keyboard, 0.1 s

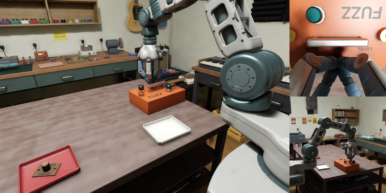R 21 241 743, 0 100 -1, -98 1 17, 3, tips 0 -11 157, 11 0 158, 0 11 159, -12 0 157. Base. Camera 1222, -1 41 91, 100 3 0

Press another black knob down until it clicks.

> x3
